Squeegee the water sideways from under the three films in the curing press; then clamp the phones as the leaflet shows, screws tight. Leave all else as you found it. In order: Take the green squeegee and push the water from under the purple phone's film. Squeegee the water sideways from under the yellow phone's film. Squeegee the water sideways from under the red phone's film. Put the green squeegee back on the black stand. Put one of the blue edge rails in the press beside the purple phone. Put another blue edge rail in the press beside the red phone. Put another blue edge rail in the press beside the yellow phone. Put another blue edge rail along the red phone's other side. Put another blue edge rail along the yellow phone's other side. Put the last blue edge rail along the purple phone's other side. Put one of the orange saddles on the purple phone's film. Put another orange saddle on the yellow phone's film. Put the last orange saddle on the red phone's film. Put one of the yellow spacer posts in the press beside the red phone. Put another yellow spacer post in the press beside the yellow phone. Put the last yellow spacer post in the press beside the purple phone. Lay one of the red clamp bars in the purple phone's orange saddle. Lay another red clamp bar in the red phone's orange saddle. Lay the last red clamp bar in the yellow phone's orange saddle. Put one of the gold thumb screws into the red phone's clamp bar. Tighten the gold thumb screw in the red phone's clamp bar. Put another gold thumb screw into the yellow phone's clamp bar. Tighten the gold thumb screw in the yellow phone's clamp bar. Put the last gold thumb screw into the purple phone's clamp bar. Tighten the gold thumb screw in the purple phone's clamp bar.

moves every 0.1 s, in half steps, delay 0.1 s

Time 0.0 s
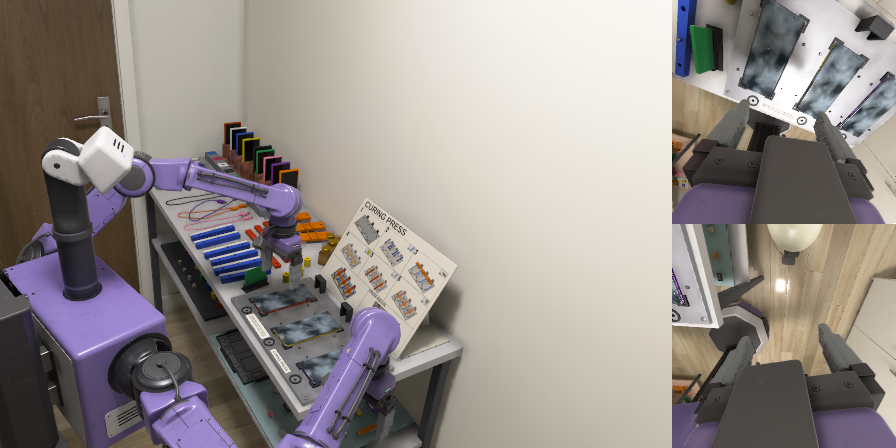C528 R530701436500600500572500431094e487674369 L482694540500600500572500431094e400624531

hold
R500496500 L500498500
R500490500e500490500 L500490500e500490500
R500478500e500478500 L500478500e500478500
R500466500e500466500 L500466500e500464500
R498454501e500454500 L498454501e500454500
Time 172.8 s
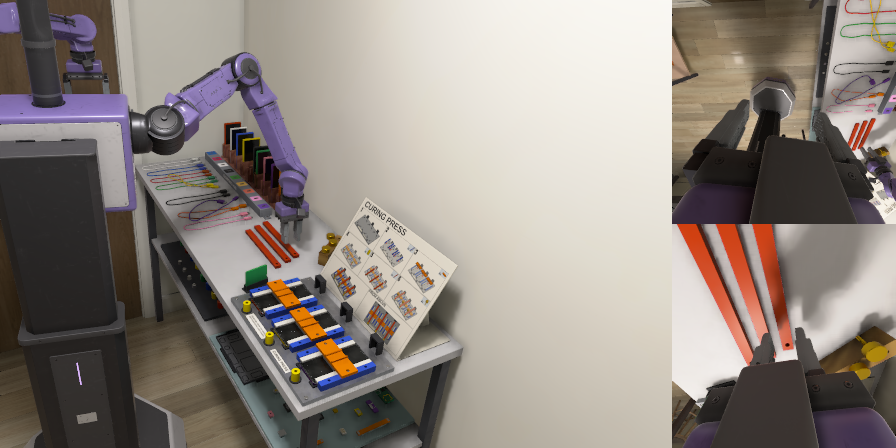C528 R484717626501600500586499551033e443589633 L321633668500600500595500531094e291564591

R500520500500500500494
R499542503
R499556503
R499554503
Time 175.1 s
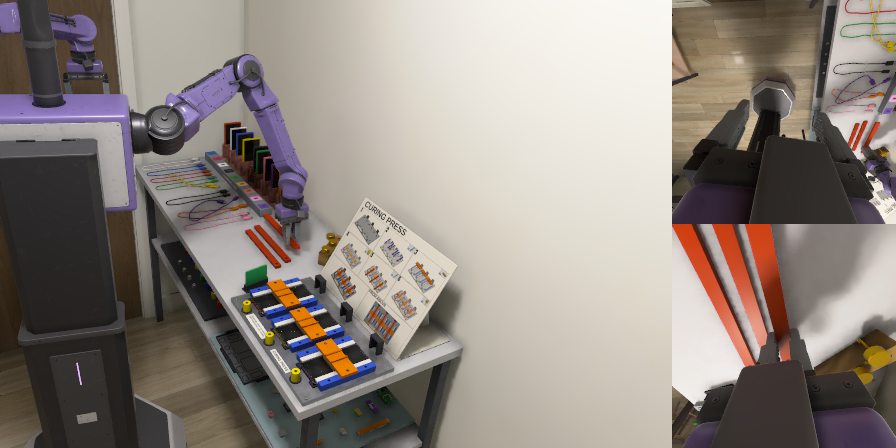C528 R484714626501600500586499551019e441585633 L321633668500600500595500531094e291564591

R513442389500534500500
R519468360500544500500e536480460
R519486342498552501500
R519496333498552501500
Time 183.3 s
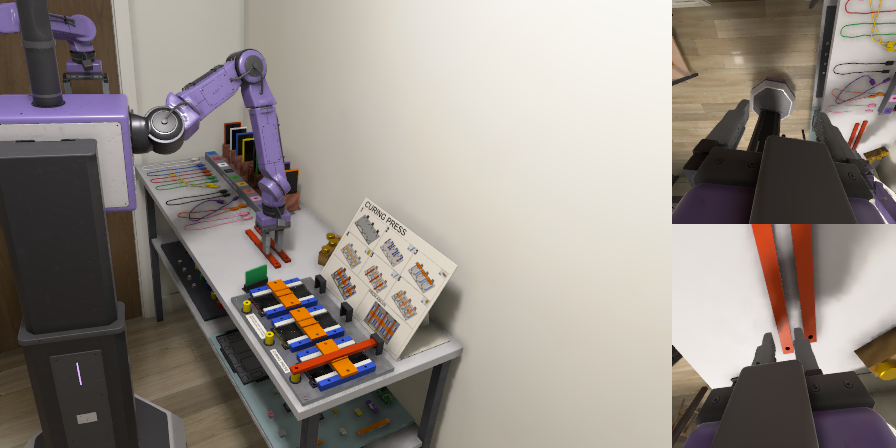C528 R470720612500600500586500551029e448585628 L321633668500600500595500531094e291564591

R492542515
R495540507e517532503
R497526504
R500514500
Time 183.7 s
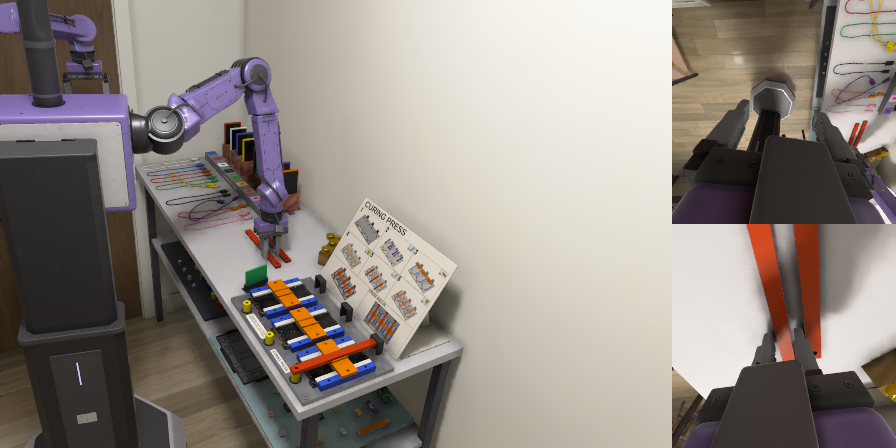C528 R469726614500600500586500551029e451590628 L321633668500600500595500531094e291564591

hold
hold
hold
R500500500500500500471
hold
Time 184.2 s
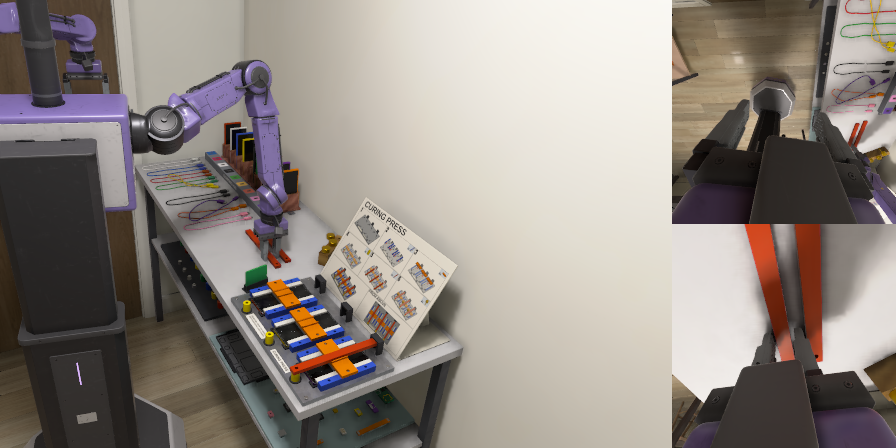C528 R469726614500600500586500551026e451591628 L321633668500600500595500531094e291564591

hold
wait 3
R500476500
R500450500
R499418498
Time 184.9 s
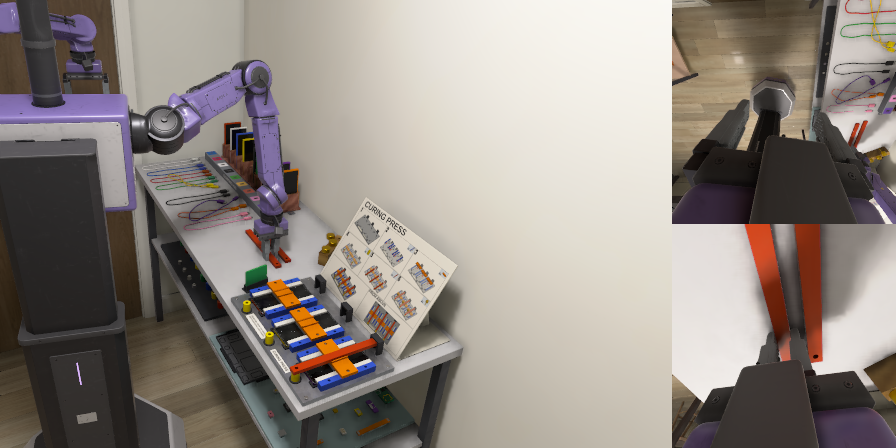C528 R469725614500600500586500551019e449589628 L321633668500600500595500531094e291564591

R497400493500502500500
R497400470500516500500
R497414444500532500500
R497442408500558500500
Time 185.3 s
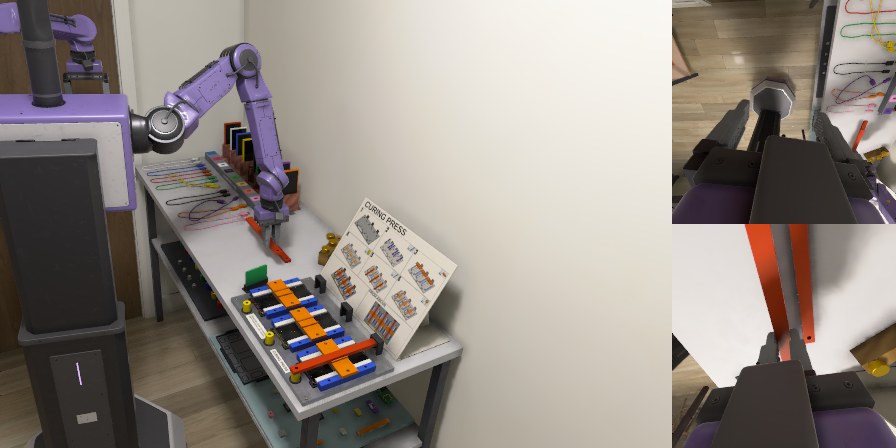C528 R469710612501600500588499547019e440577628 L321633668500600500595500531094e291564591

R498466381501580502500
R498484359501596502500e550502460
R496494346501604502500
R496498340500606500500
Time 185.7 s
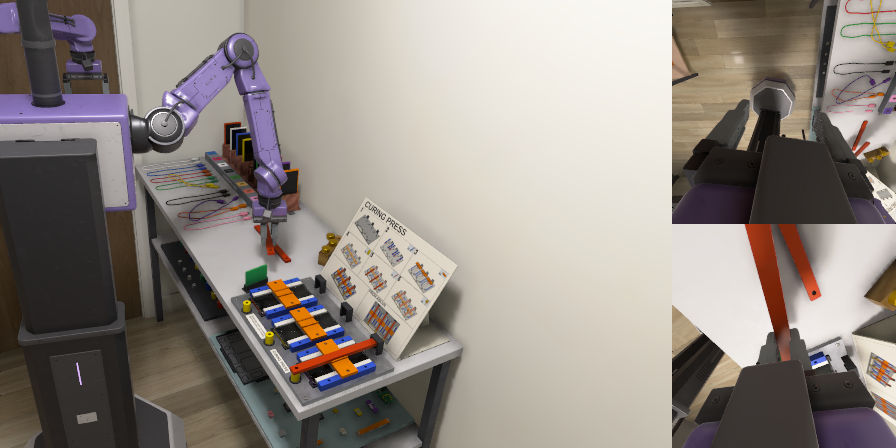C528 R469705594500600501600500507019e446576622 L321633668500600500595500531094e291564591

R495500338499606498500
R493500339497606499500
R495502343498606501500e572564456
R496508360498600501500e567576459
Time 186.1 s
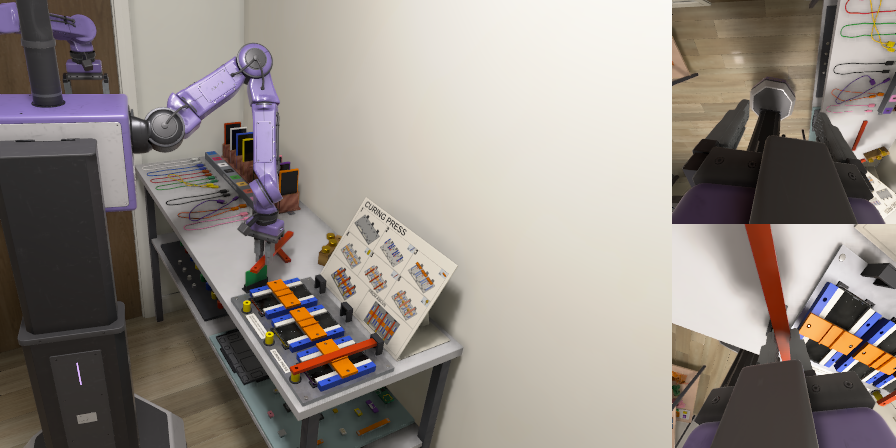C528 R468705569500600500587500450019e458583614 L321633668500600500595500531094e291564591

R496516377500588500500e561580461
R497528408499562498500
R498536436
R499530465
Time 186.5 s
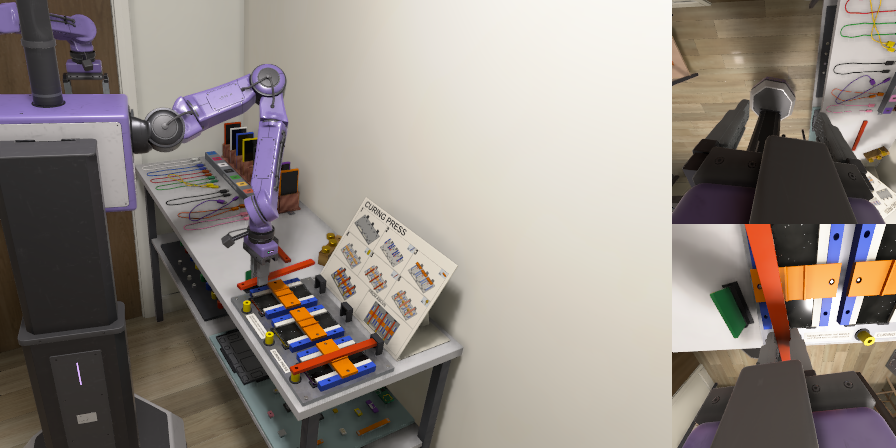C528 R468708550500600500556500417019e467595608 L321633668500600500595500531094e291564591

R498518483500504500500
hold
R499500498
hold
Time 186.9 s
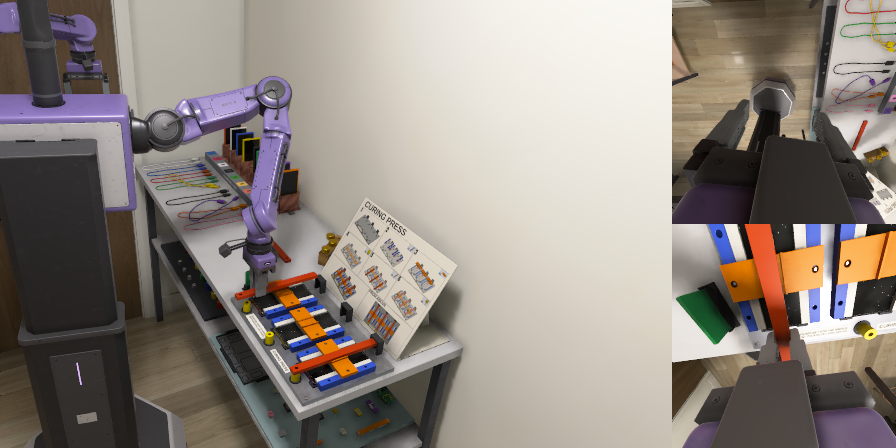C528 R468711547500600500553500415019e468598607 L321633668500600500595500531094e291564591

hold
R498512501500502500500
R498524501500504500500
R501532502
R504530505
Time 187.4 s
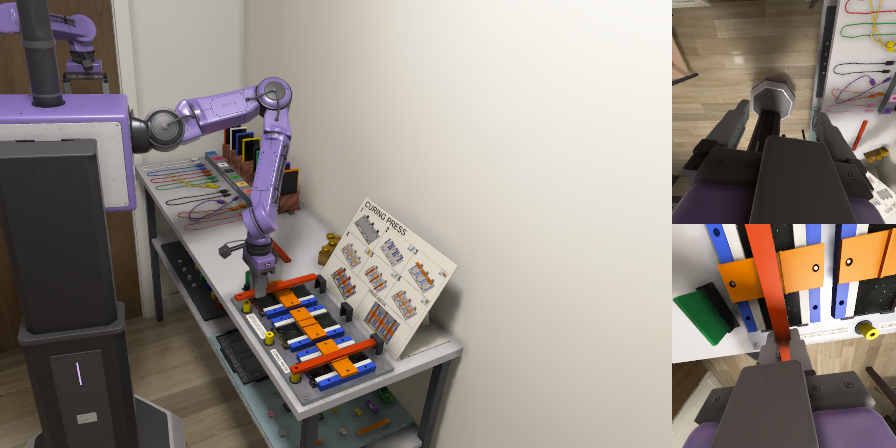C528 R467713547500600500552500415019e469599606 L321633668500600500595500531094e291564591

R511520508
R516510510499502498500
R521502512
R522500514
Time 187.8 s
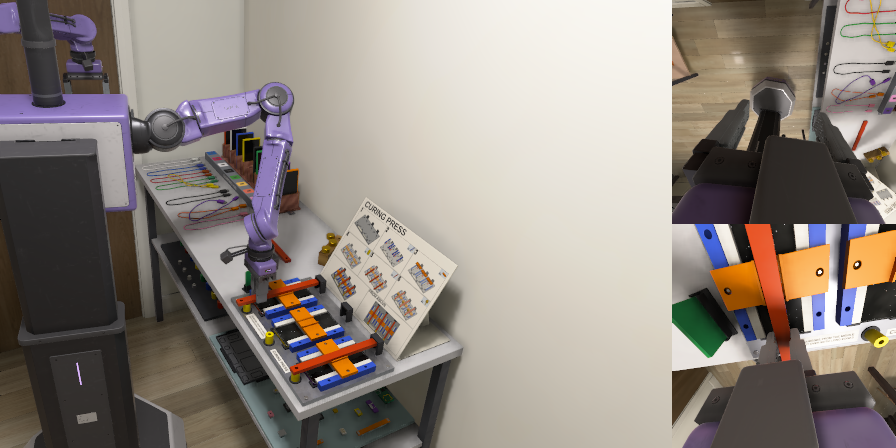C528 R469717548500600499551500414019e469600606 L321633668500600500595500531094e291564591

R516500510502500499500
hold
R504498503
hold
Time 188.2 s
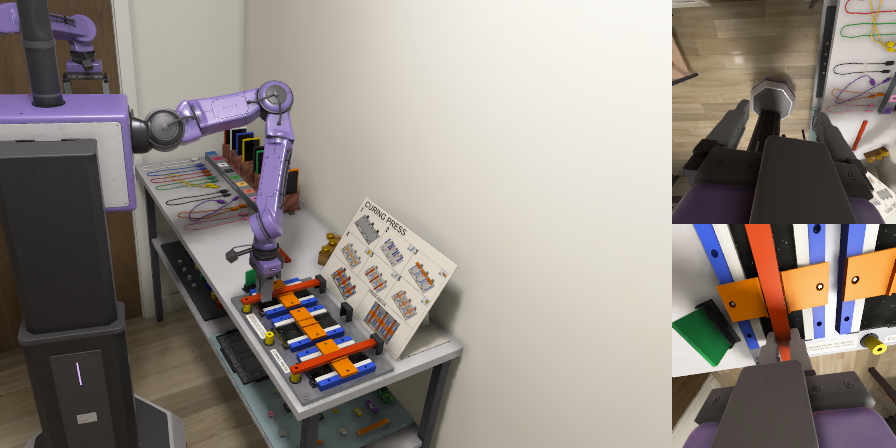C528 R472717549500600500551500414019e469600606 L321633668500600500595500531094e291564591

hold
hold
R500500500500500500510
hold
hold
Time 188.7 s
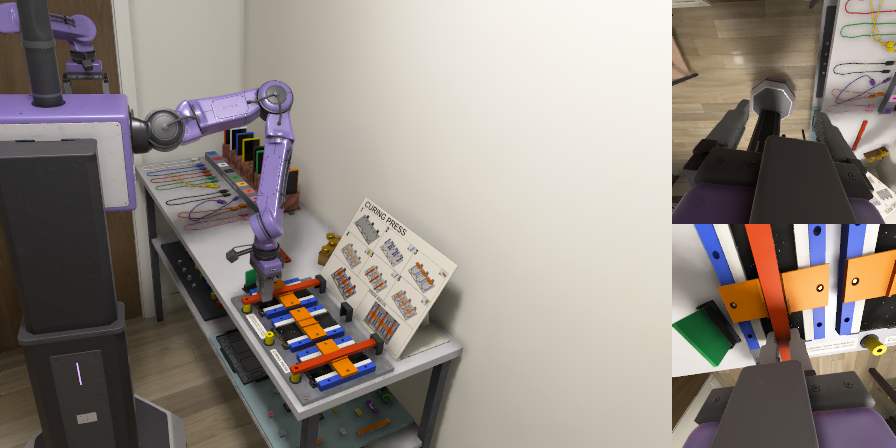C528 R472717549500600500551500414029e469600606 L321633668500600500595500531094e291564591

hold
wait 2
R499478498
R499456503500502500500
R502440521500508500500
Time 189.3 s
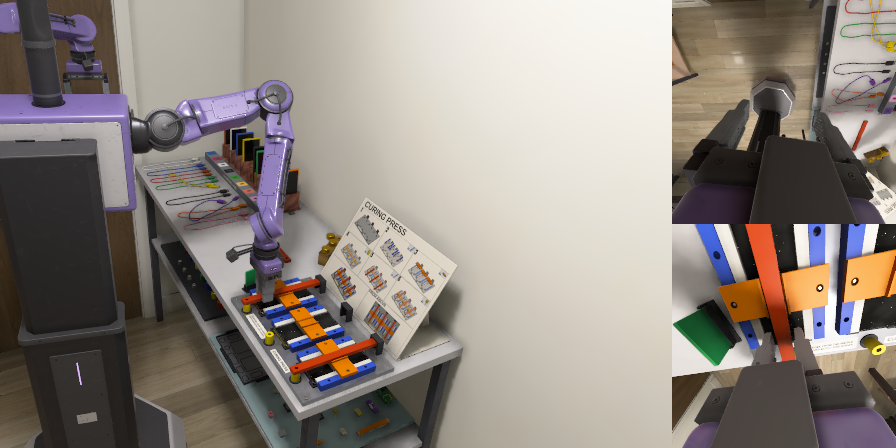C528 R472714549500600500551500414029e468598607 L321633668500600500595500531094e291564591

R502440546500520500504
R505454578500546500500
R509472605500572500500
R511486628500590500500
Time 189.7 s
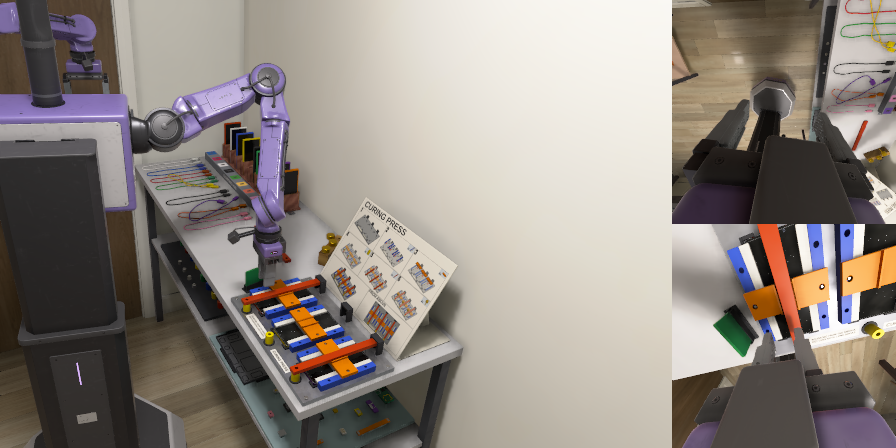C528 R472706559500600500533500406029e462587612 L321633668500600500595500531094e291564591

R512494643500600500500
R512498652500602500500
R513498656500604500500
R514498658502604499500e442472541
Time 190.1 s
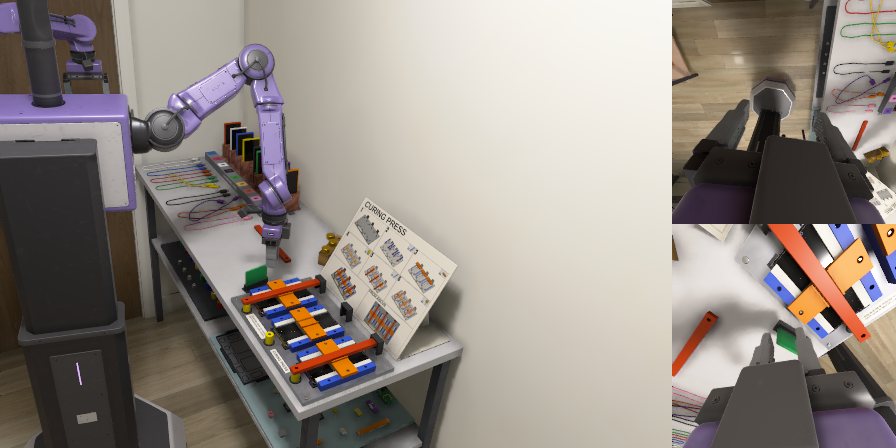C528 R474706582500600499480499402033e453577616 L321633668500600500595500531094e291564591

R513498656502606499500
R511504650502606499500
R509512638500602500500
R509528620500586500500
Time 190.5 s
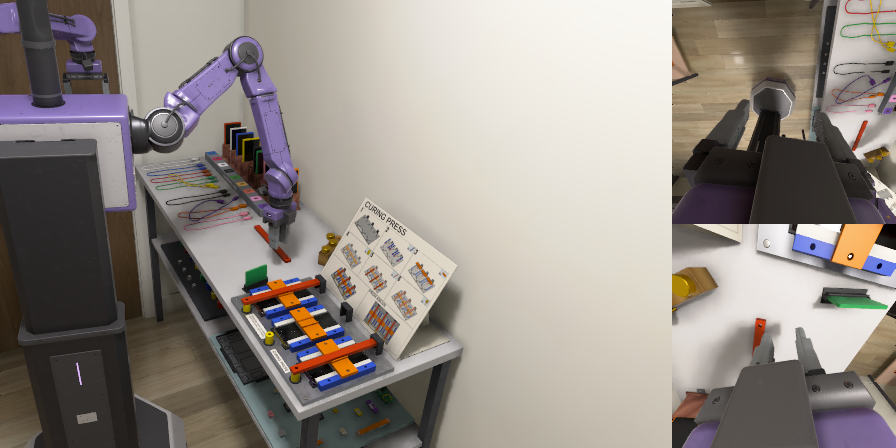C528 R477706606500600499431500428033e444577625 L321633668500600500595500531094e291564591

R508542598500564500500
R504552567502540499500
R502554537
R501540515
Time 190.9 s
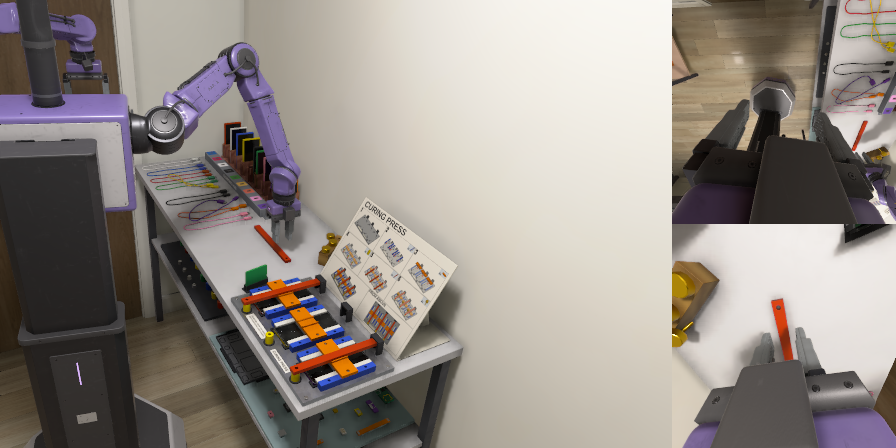C528 R478714619500600499413500450033e443583630 L321633668500600500595500531094e291564591

hold
R499508503
hold
hold
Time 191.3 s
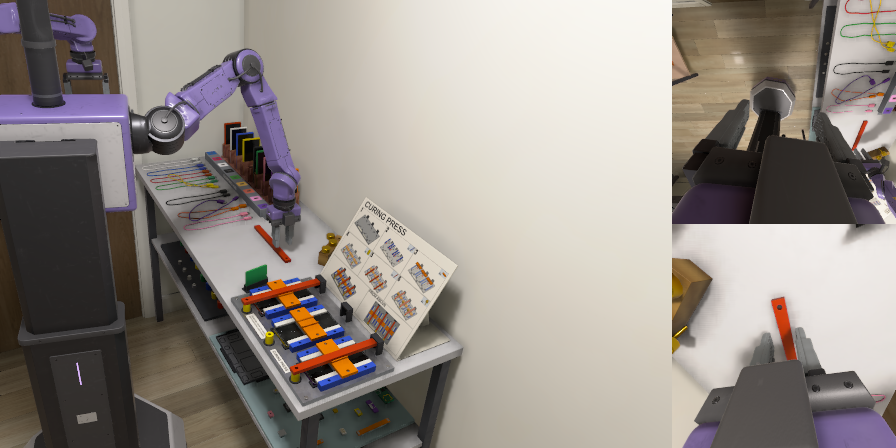C528 R478717619500600500413500451033e445585630 L321633668500600500595500531094e291564591

hold
R501520497500498500500
R501540497500496500500
R499556498
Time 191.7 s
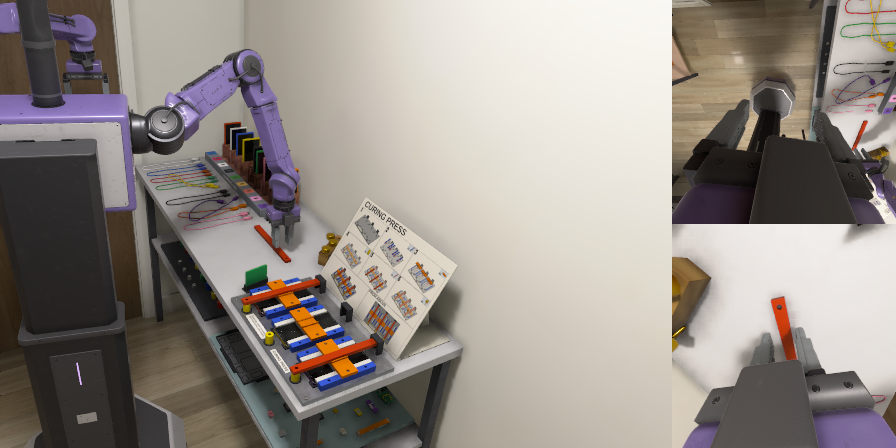C528 R478719619500600500413500450033e446587630 L321633668500600500595500531094e291564591

R500556500
R499540498
hold
hold
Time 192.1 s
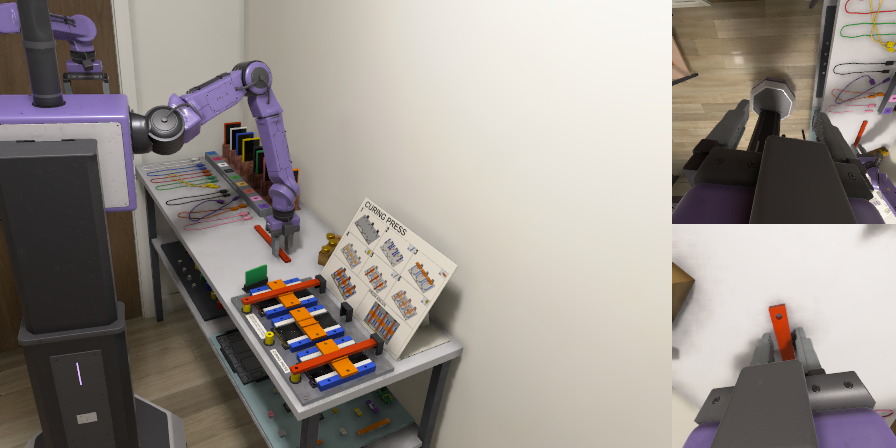C528 R478726619500600500414500449033e451592628 L321633668500600500595500531094e291564591

hold
hold
hold
R501500502501498502467
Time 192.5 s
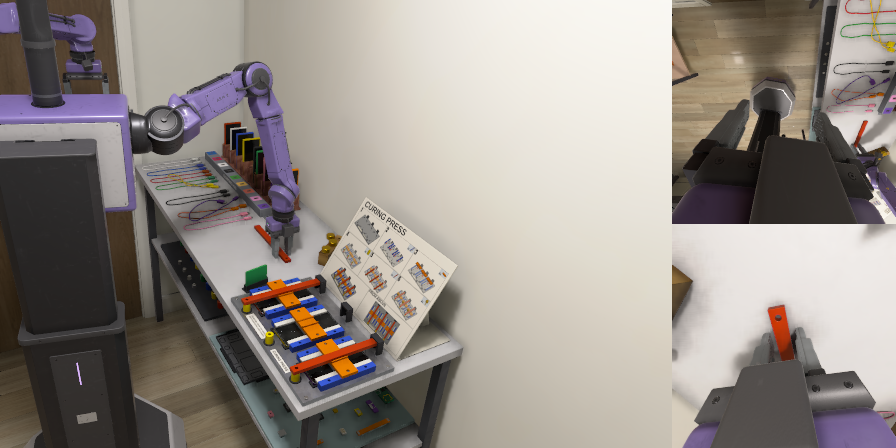C528 R478726619500600500414500449033e452592628 L321633668500600500595500531094e291564591

Re495502507
hold
R500500500500500500500
hold
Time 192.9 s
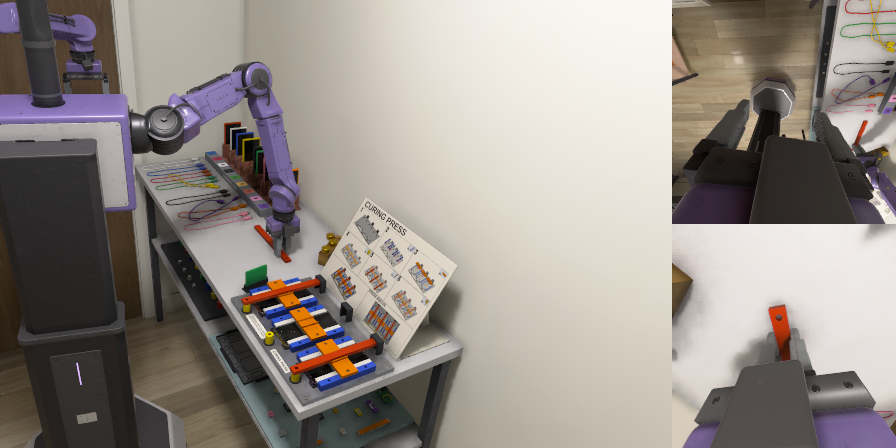C528 R478726619500600500414500449019e451592629 L321633668500600500595500531094e291564591

hold
hold
R500476500
R499448498
R499416498
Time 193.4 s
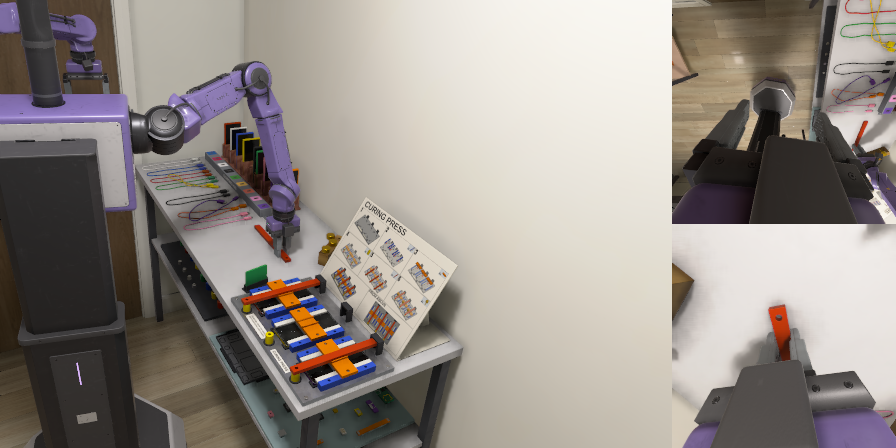C528 R478725619500600500414500449019e451592629 L321633668500600500595500531094e291564591

R499396489500502500500
R500398462500514500500
R503414428500530500500
R505444386500550500500e507464468
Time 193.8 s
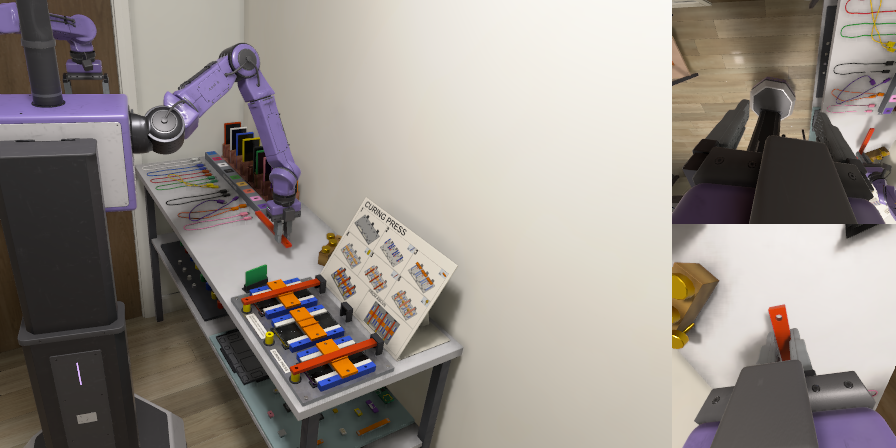C528 R478708615500600500411500454019e441579629 L321633668500600500595500531094e291564591

R508468356501562502500e536486460
R508486338500570500500
R506496330500572500500
R505500328500572500500
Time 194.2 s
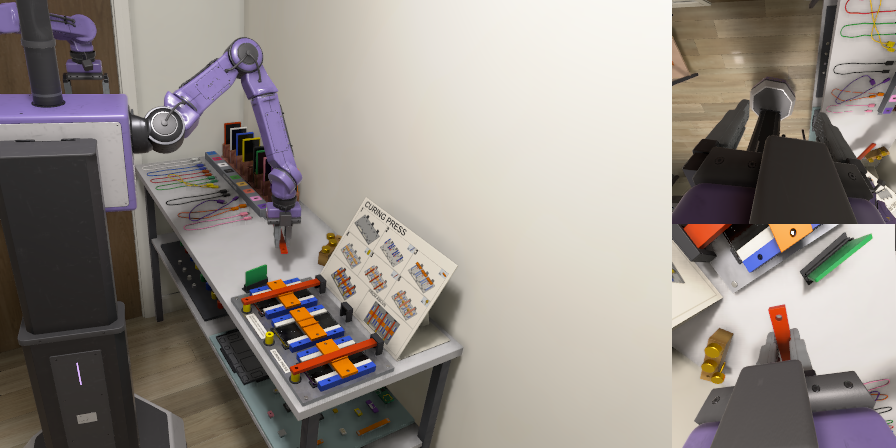C528 R479705592500600500401500488019e448578622 L321633668500600500595500531094e291564591

R505500328498572501500
R505498328498572501500
R507498327498572501500
R507498327500572500500
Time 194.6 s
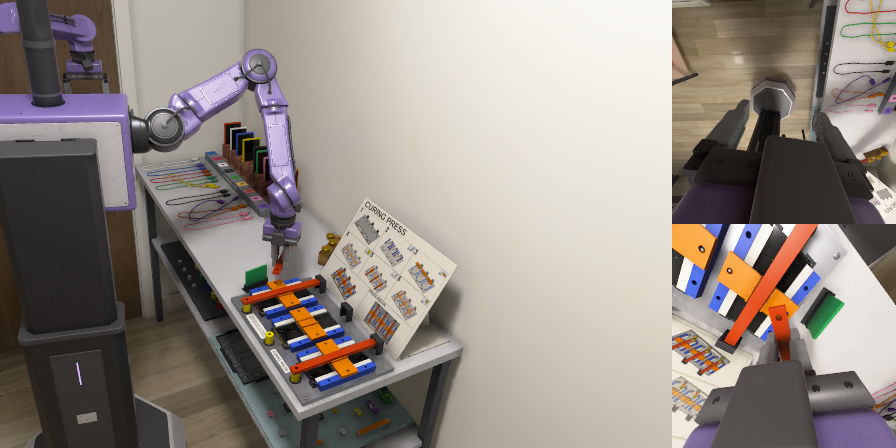C528 R480705565499600500404499527019e460585614 L321633668500600500595500531094e291564591

R507500327499572498500e567600450
R505500328499572498500e562616445
R505500328497572499500e556628437
R507504336499572498500e548630430
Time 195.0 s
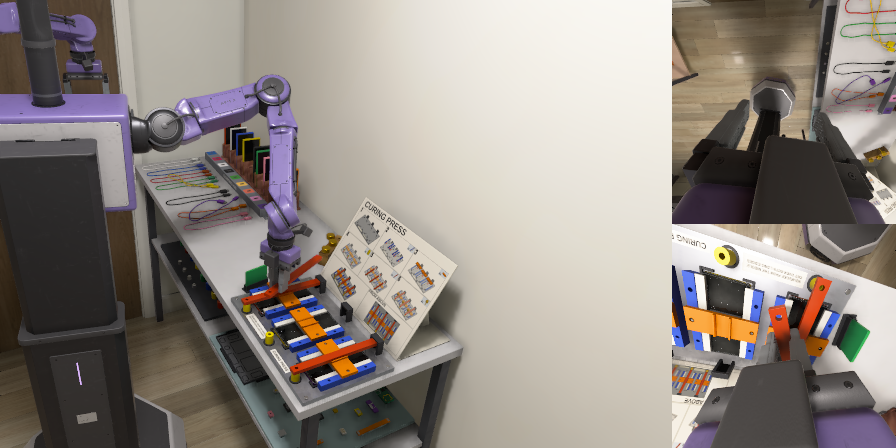C528 R481705538499600501422499563019e470602605 L321633668500600500595500531094e291564591

R506514348500570500500
R505526382499552498500
R501536420
R500530458499512498500
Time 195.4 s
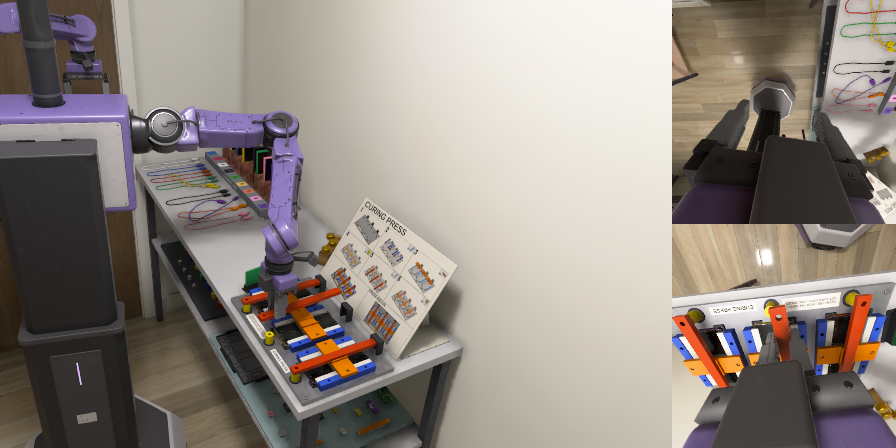C528 R482708517499600501445499584019e475620594 L321633668500600500595500531094e291564591

R500518482
hold
hold
hold
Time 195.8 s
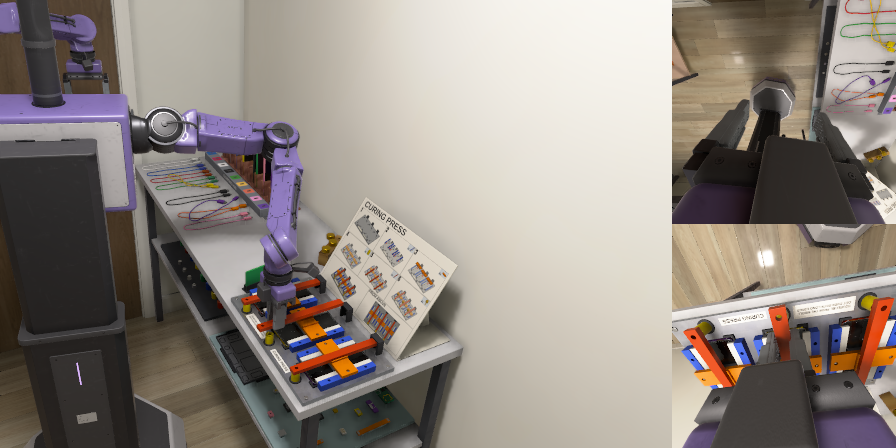C528 R482711515500600500447500585019e475622591 L321633668500600500595500531094e291564591

hold
R500514500500502500500
R498526501499504498500
R499534503
R504532503499504498500
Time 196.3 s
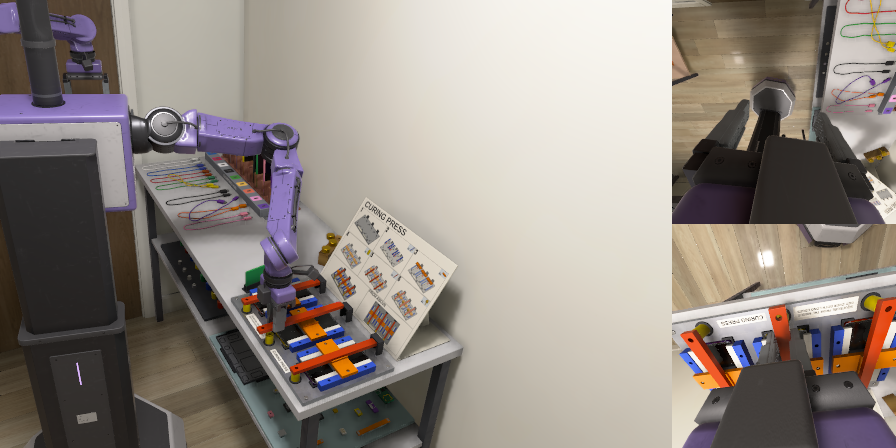C528 R482714515500600500448500585019e475624591 L321633668500600500595500531094e291564591

R510520506
R516512510
R520504513
R522500514
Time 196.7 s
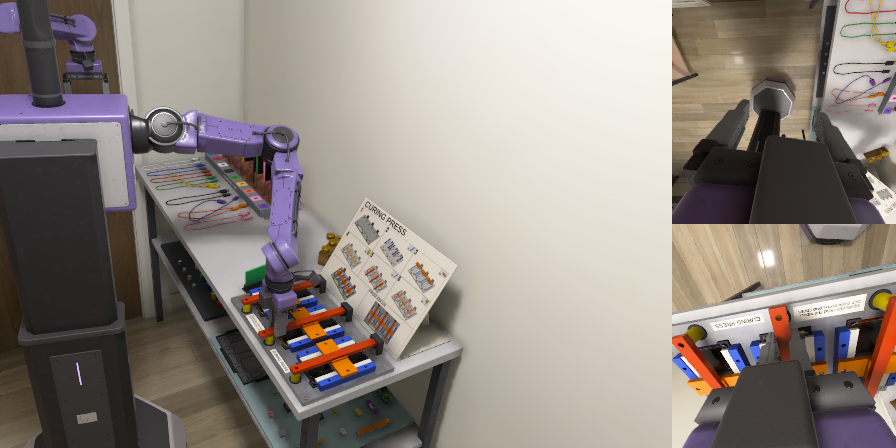C528 R484717516500600499449501586019e475624591 L321633668500600500595500531094e291564591

hold
R512498505
hold
hold
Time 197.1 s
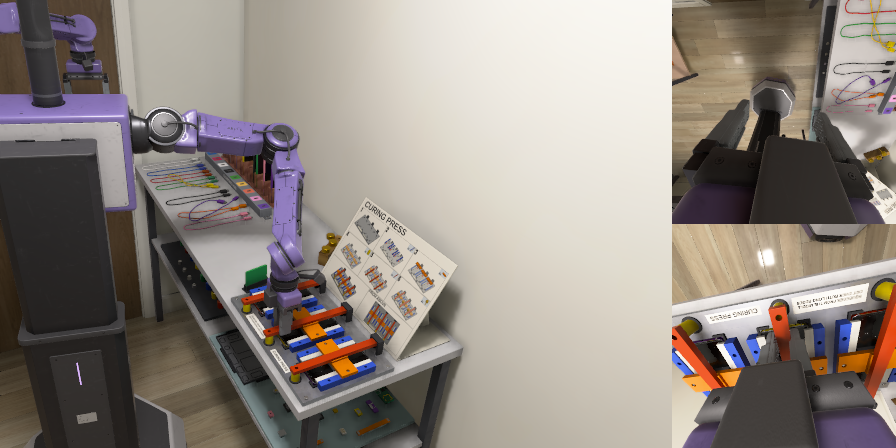C528 R486717517500600499449501586019e475623591 L321633668500600500595500531094e291564591

hold
R498500501500500500510
hold
hold
hold
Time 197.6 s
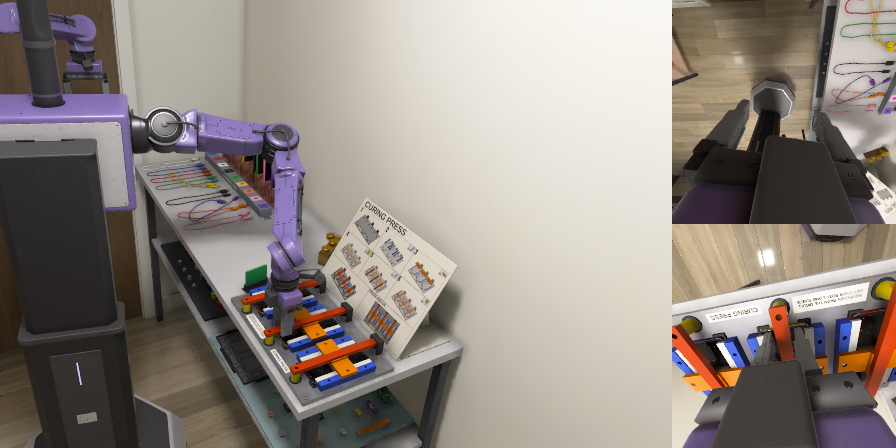C528 R486717517500600499449501586029e475623591 L321633668500600500595500531094e291564591

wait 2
R500478500
R501456502500498500500
R504440518500490500500
R510440539500478500510
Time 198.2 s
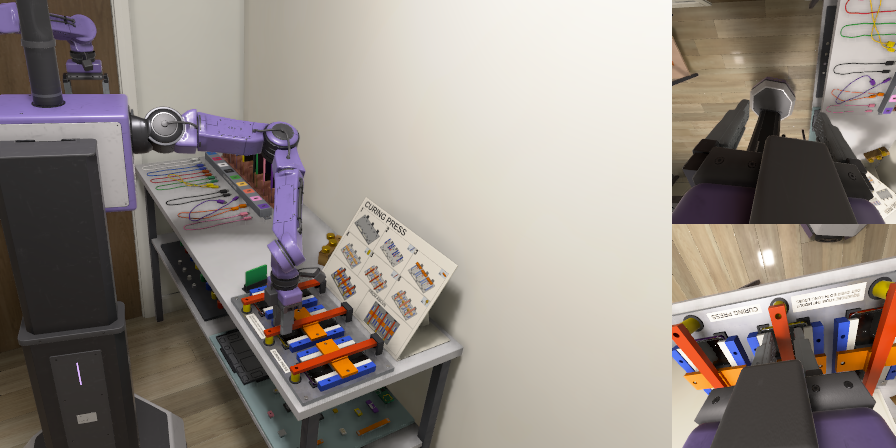C528 R486713518500600499448501586029e475621593 L321633668500600500595500531094e291564591

R515456562500452500500
R518472578500428500500
R523486593501408502500
R527494605501400502500e476428547
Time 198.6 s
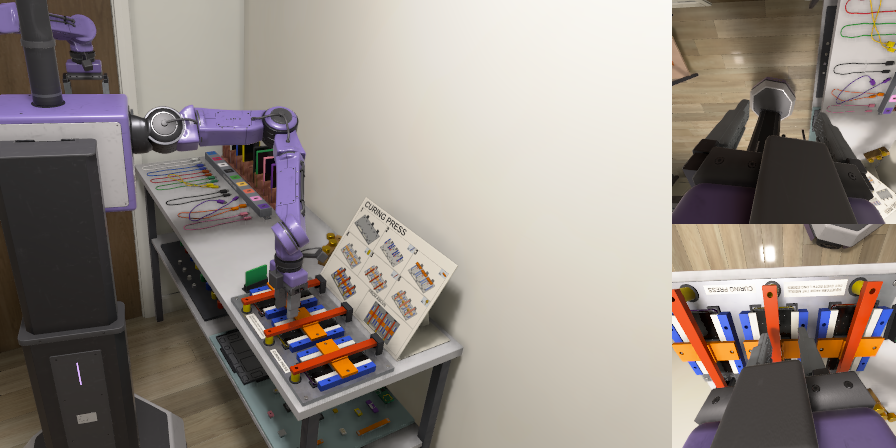C528 R489706527501600499428501569039e473611601 L321633668500600500595500531094e291564591

R528498613501396502500
R528500617502396499500
R528498617500400500500
R529500619500406500500
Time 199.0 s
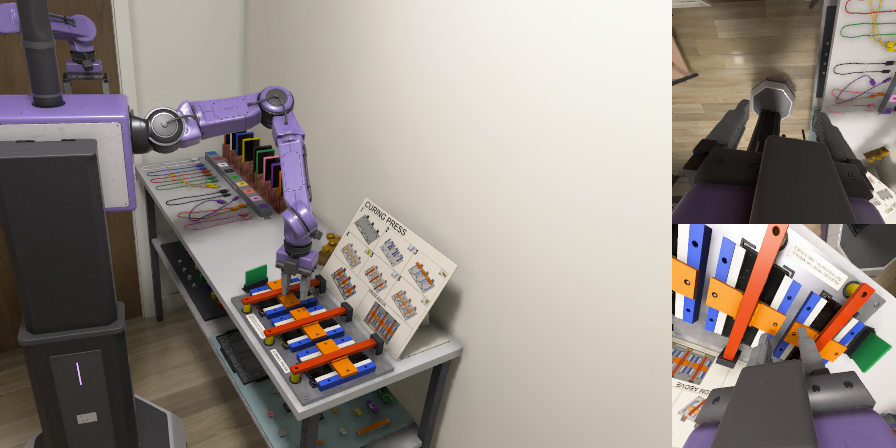C528 R493706544501600500402501520039e468600608 L321633668500600500595500531094e291564591

R532500629501428502500
R534500639501450502500
R537498649501466502500
R537498653500474500500
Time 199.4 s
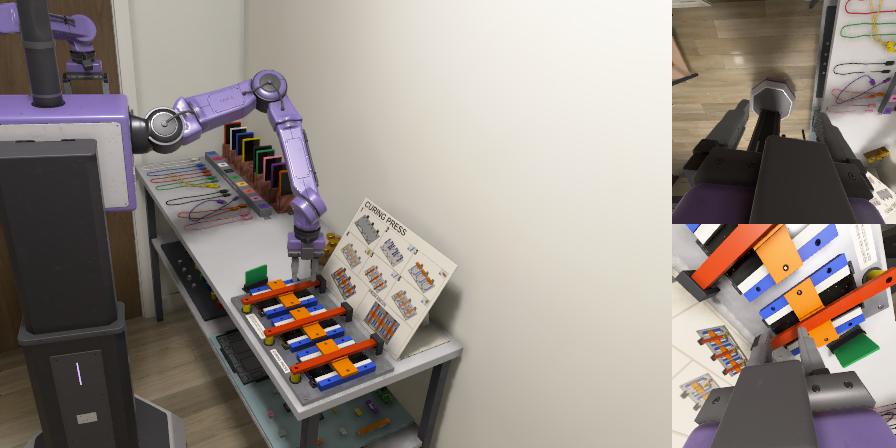C528 R498706565500600500402500482039e462592615 L321633668500600500595500531094e291564591

R539498657502476499500
R539500657502478499500
R539500657502478499500
R539500657500478500500
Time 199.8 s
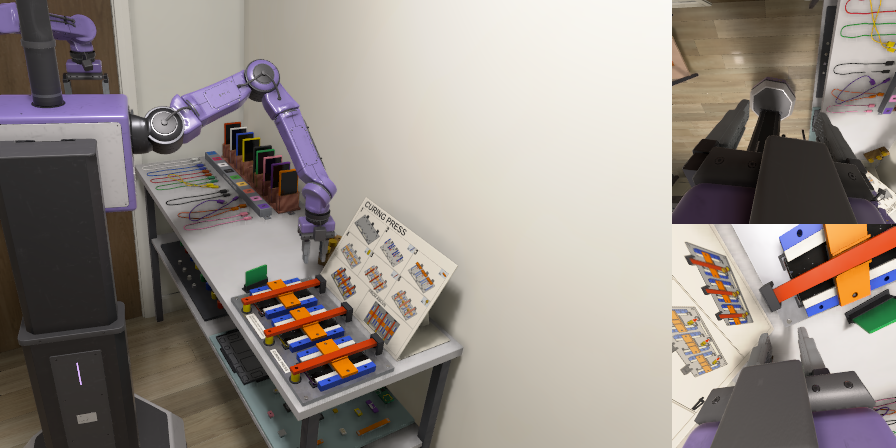C528 R505706589500600500405500469039e456589621 L321633668500600500595500531094e291564591

R539498659500478500500
R539498657500476500500e476524538
R536500652502476499500
R532504638502476499500
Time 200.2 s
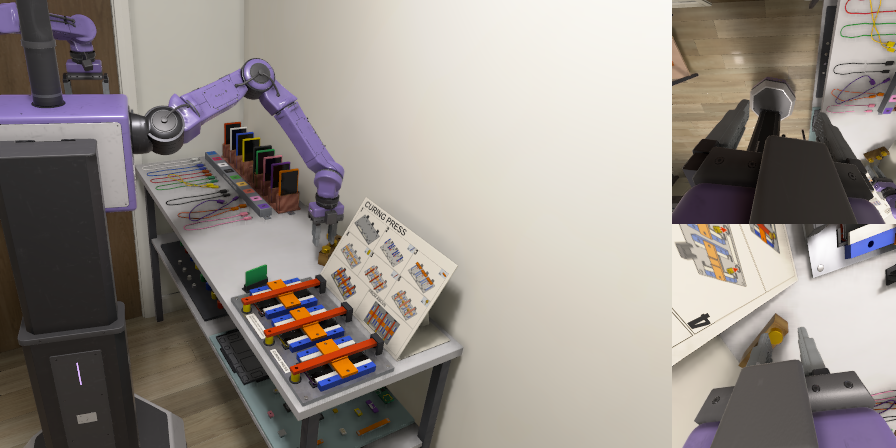C528 R511706614500600500410500457039e453592627 L321633668500600500595500531094e291564591

R526510612502482499500
R521512583
R513510549
hold
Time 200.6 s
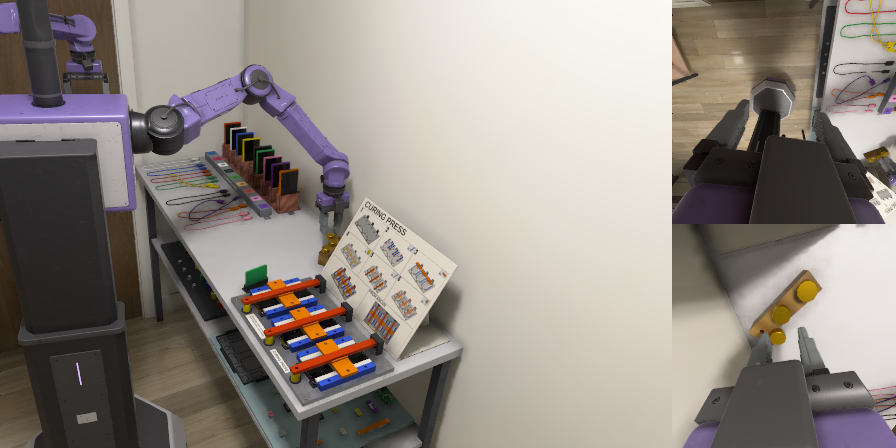C528 R515707631500600500414500449039e452597629 L321633668500600500595500531094e291564591

R502502508
hold
R498500501500500500500
hold
hold
